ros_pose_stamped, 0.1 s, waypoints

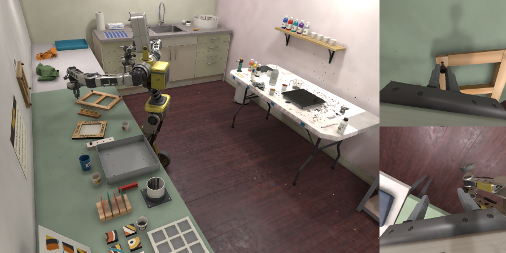R 320 -320 121, 0 0 -100, -99 13 0, 70. L 576 154 74, 1 0 -100, -43 -90 0, 14. Base. Camera -582 1846 1097, 11 -82 -56, -98 -18 6
right_pose: {position: {x: 0.3197, y: -0.3199, z: 0.1214}, orientation: {x: 0.661, y: -0.750, z: 0.000, w: 0.000}}
right_gripper: {position: 0.0704}
left_pose: {position: {x: 0.5762, y: 0.1540, z: 0.0740}, orientation: {x: 0.975, y: -0.221, z: 0.005, w: 0.000}}
left_gripper: {position: 0.0141}
base: {forward: 0.0000, left: 0.0000, turn_left: 0.000}

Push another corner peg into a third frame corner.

right_pose: {position: {x: 0.3199, y: -0.3190, z: 0.1215}, orientation: {x: 0.658, y: -0.753, z: 0.000, w: -0.002}}
left_pose: {position: {x: 0.5739, y: 0.1556, z: 0.0580}, orientation: {x: 0.975, y: -0.220, z: -0.003, w: 0.000}}
left_gripper: {position: 0.0000}
base: {forward: -0.0003, left: 0.0000, turn_left: 0.000}
